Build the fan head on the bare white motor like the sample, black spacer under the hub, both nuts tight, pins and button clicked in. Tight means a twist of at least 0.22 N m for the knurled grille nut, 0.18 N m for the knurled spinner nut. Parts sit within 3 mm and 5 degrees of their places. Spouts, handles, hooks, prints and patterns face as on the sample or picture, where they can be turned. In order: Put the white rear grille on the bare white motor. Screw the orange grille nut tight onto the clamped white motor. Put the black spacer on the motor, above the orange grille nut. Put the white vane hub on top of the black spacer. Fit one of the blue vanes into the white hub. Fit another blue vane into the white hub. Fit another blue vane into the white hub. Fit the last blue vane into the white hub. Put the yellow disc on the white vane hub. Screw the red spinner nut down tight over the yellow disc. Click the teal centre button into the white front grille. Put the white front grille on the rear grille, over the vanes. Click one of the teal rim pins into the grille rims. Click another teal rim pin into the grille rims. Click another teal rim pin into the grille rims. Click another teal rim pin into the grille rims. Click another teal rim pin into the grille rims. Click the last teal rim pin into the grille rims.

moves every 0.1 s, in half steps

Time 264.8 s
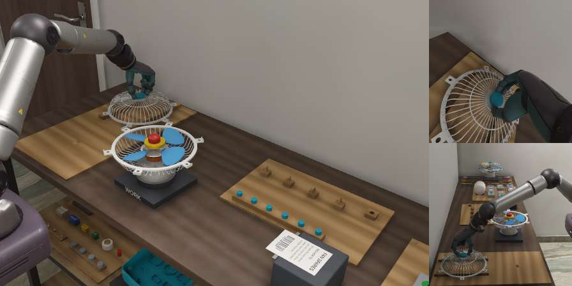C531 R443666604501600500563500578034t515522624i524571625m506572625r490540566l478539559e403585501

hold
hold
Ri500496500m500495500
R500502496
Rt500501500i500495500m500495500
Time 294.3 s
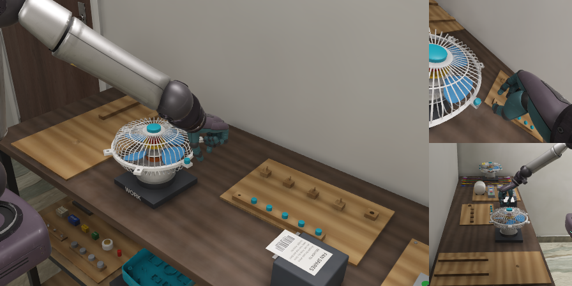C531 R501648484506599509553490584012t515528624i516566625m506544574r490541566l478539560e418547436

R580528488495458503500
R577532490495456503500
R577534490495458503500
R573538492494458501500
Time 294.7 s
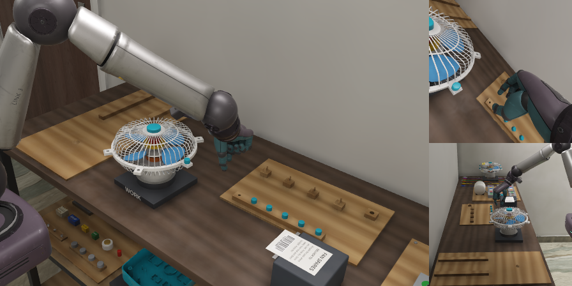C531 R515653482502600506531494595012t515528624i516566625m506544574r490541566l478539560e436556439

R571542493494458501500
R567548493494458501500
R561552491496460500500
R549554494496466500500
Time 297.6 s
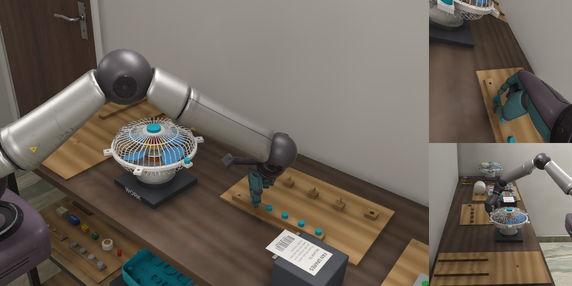C531 R531678481500600500490500599012t515528624i516566625m506544574r490541566l478539560e463582441

hold
Rt500505500i500496500
hold
Rt500505500i500496500
Rt500504500i500496500
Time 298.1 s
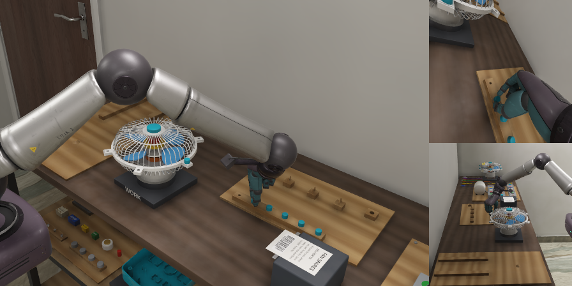C531 R531678481500600500490500599005t515533624i516562625m506544574r490541566l478539560e463582441

Rt500504500i500496500
Rt500504500
Rt500504499i500495499r500500499
Rt501509497i502490497m500500497r500500497l501500497
Rt501513495i502486495
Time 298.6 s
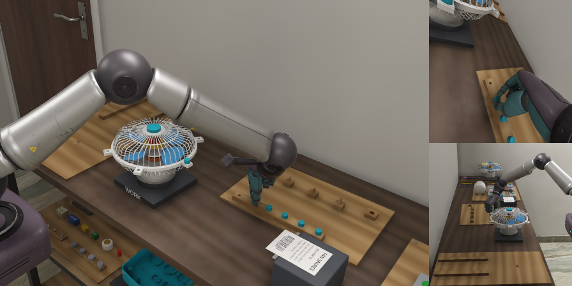C531 R531678481500600500490500599002t515535624i516559626m506544573r490541564l479539558e463582441

Rm500500497r500500497
Rt501514496i502485495m500500497r500500497l501500497
Rm500500497
Rt501515495m500500497r500500497l500500498
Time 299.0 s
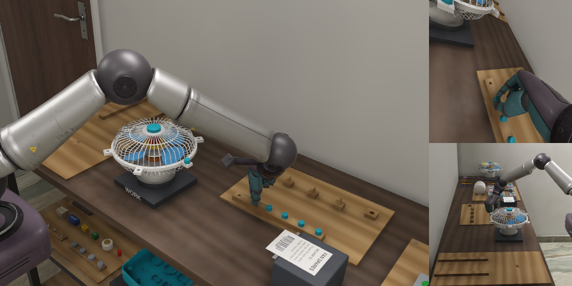C531 R531678481500600500490500599002t515535624i516558626m506544569r490540561l479539555e463582441

Rm500500497r500500497l500500498
hold
R498492501t502514495m500500497r500501497l500501498
R498478501e493492508
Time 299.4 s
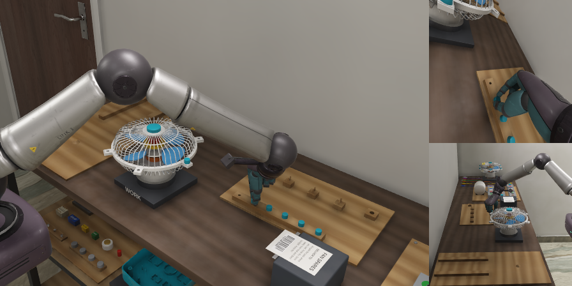C531 R531678481500600500490500599002t515535624i516559626m506545566r490541558l479540552e463582441

R495458503m500500497
R487440509500498500500m500500497r499501499l500501499
R473426522500496500500
R459418537500492500500
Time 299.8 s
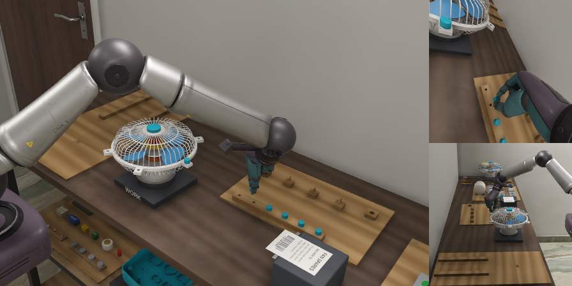C531 R529668483500600500489500599002t515535624i516559626m507545563r490542556l478541551e460577442

R444412552500490500500r500502499l500501499
R433412560500488500500
R427414566500488500500
R422418570500486500500
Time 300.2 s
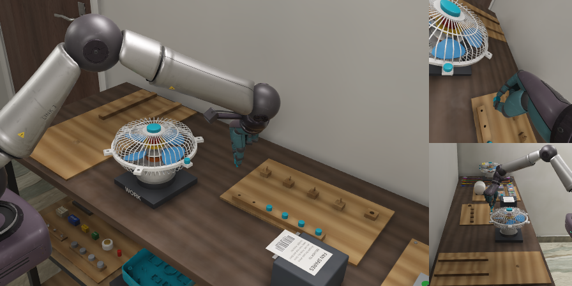C531 R518654493500600500482500598002t515535624i516559626m507545563r490543556l478542551e451568444

R421422571500486500500
R419426572500486500500
R418436575500486500500e444466522
R418448575501488502500
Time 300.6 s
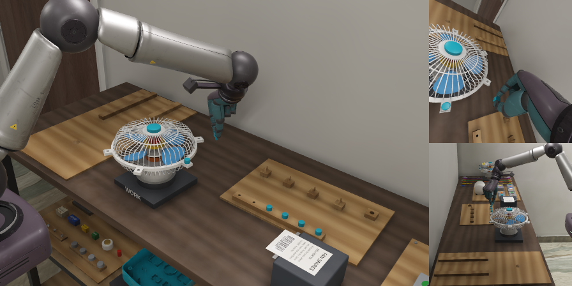C531 R505642505501600500474500597002t515535624i516559626m507545563r490543556l478542551e441560447

R427472566501490502500
R441502551501492502500
R461526533500494500500
R479536516
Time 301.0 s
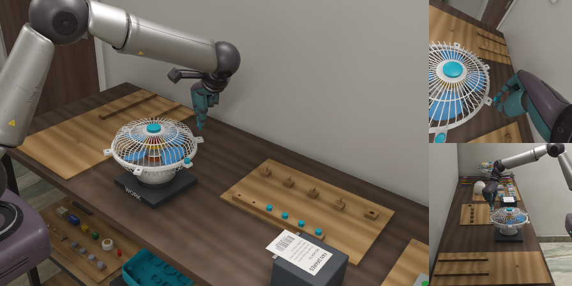C531 R496643514500600500470500595002t515535624i516559626m507545563r490543556l478542551e436558450

R492530507
R497518499
R499508498
hold
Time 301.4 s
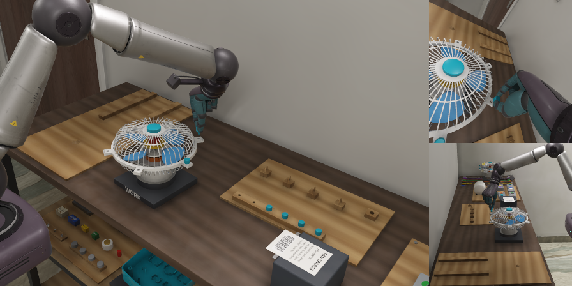C531 R495646514500600500469500595002t515535624i516559626m507545563r490543556l478542551e436559450

hold
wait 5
R501506497
R501512497
R501514497
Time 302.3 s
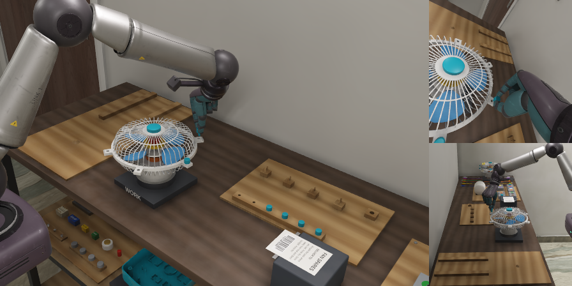C531 R496647514500600500469500595002t515535624i516559626m507545563r490543556l478542551e437559450

R499512498
hold
hold
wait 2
R498504501
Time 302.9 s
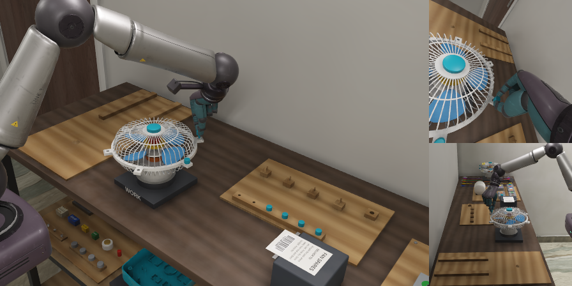C531 R496649514500600500469500595002t515535624i516559626m507545563r490543556l478542551e437560450

R498508501
R498512501
R497512499
R497512499
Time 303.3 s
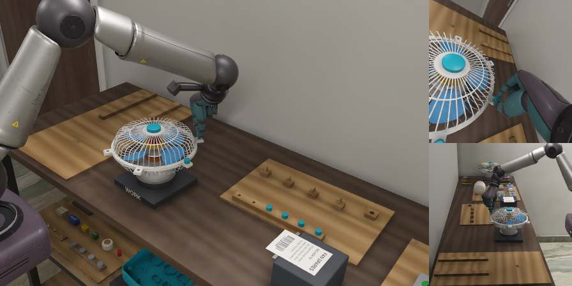C531 R495650514500600500469500595002t515535624i516559626m507545563r490543556l478542551e438560451

R499514498
hold
hold
hold
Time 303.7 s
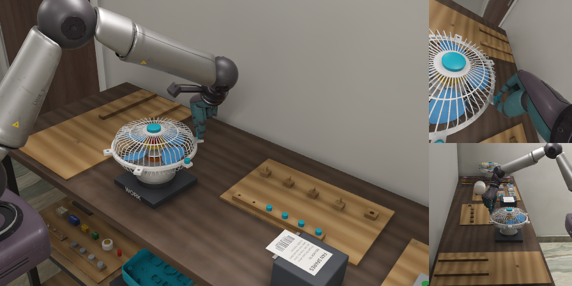C531 R496651514500600500469500595001t515535624i516559626m507545563r490543556l478542551e438560451

hold
R496502497
R496498497
R496496497
hold
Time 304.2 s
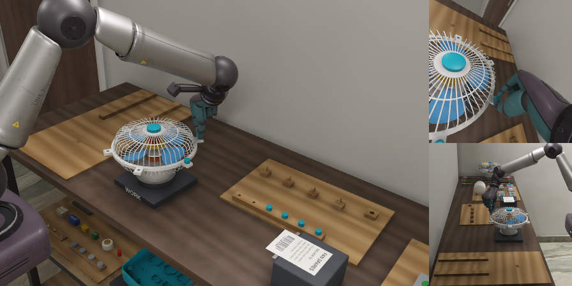C531 R495651514500600500469500595002t515535624i516559626m507545563r490543556l478542551e438560451

hold
R499498498
hold
Rt501507498i501492497
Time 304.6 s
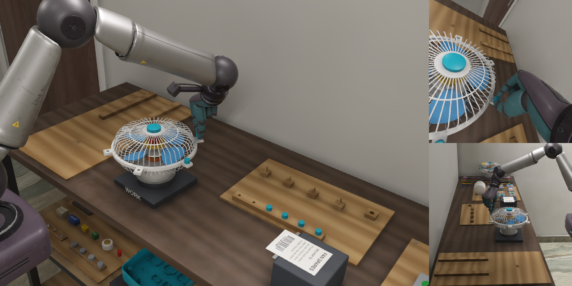C531 R495650514500600500469500595002t515535624i516559626m507545563r490543556l478542551e438560451

Rt499500500i500499500
Rt500498500i500502500
Rt500496500i499504500
hold
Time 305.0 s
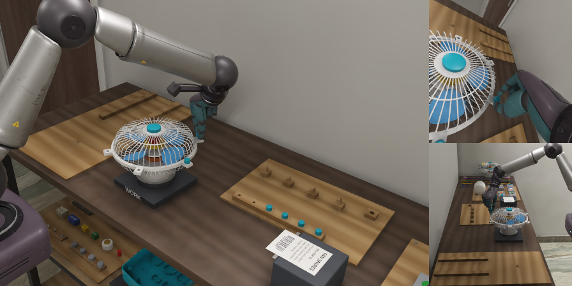C531 R495650514500600500469500595007t515532624i515562626m507545562r490543556l478542551e438560451

Rt500498500m500500501
Ri500501500m500500502r500499502l500499501
Rm500499507r500498506l501498505
R499494498503500501500m500499504r500498504l501498504
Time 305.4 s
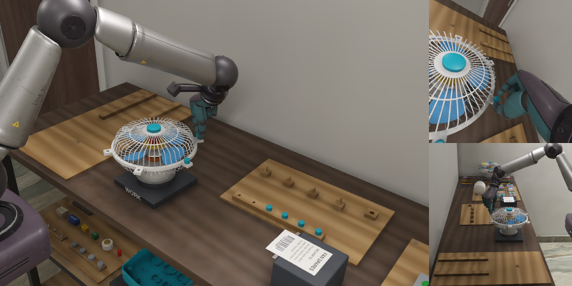C531 R495650514500600500469500595008t515531624i515564626m507544567r490542560l478540554e438560451

R499484498505500502500m500500507r500498506l501499506
R500474496514500504500r500499505
R501472493522500506500m499500505l500499504
R501478490523500508500r500500502l500500502
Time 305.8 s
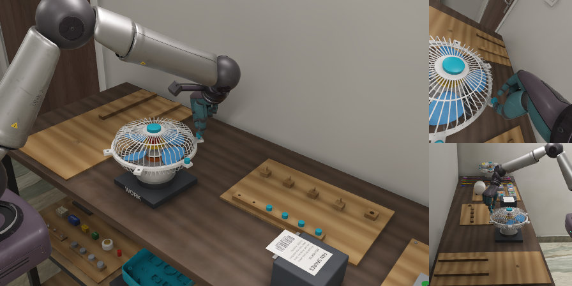C531 R495647514498600506469493595008t515530624i515564626m506544572r490540565l479539559e438560448

R501488493516500505500m500500502
Rr500500501
hold
R499498498
hold
Rt500504500i501493499
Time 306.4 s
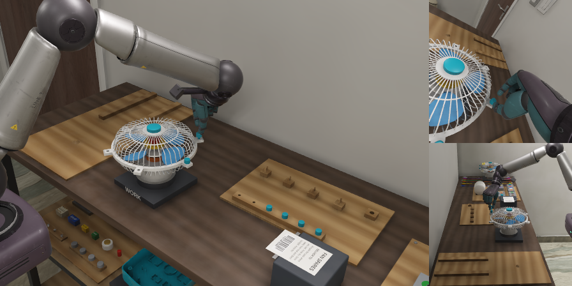C531 R496646514496599513470486594008t515530624i515564626m507544574r490540566l478539560e439560446

hold
Rt500504500i500494500
Rt500504500i500496500
Ri500496500
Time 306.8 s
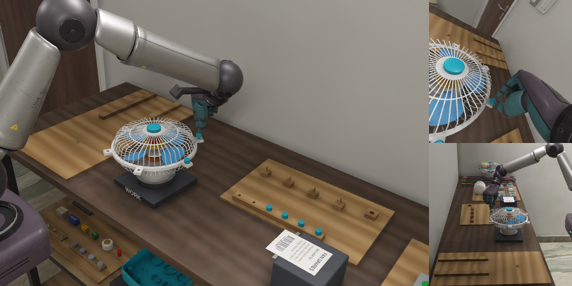C531 R496646514496599513470486594001t515535624i516557626m507544574r490540566l478539560e439560446

Rt500504500i501495500
Rt500504500i501496500
Rt500504500
Rt500504500
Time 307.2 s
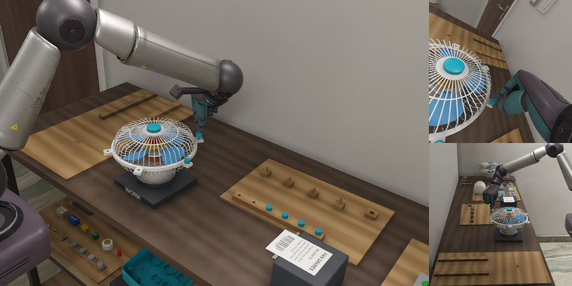C531 R496646514496599513470486594000t515539624i517552626m506544574r490540566l478539560e439560446

Rt500502499i500496499
Rt500508497i501490497m500500498r500500498l501500499
Rt500504498i501493498m500500497r500500497l501500497
Rm500500497r500500497
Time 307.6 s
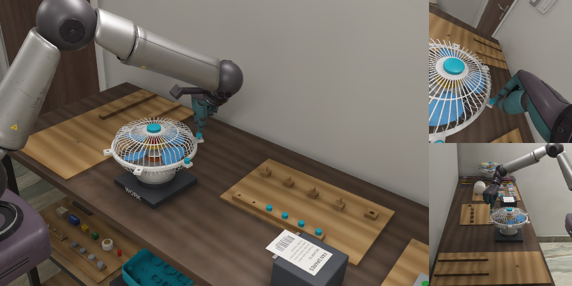C531 R496646514496599513470486594000t515540624i517550625m507544572r490540564l479539558e439560446

Rm500500497r500500497l500500498
Rt501505499m500500497r500501498l500501498
R497516499r500501498
R497548499t501505499i501496499
R497560499
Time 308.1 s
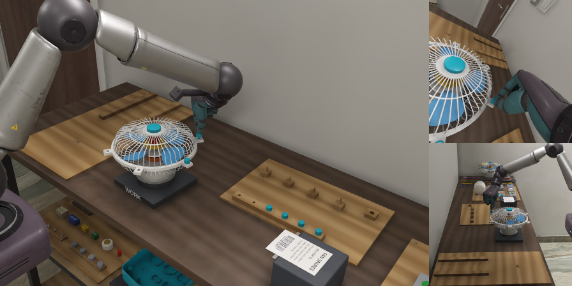C531 R496647514496599513470486594000t515539624i517550625m507544569r490541561l479540555e440560446

R499546498
Rt501506498i501491497
hold
Ri501489496
R498534496
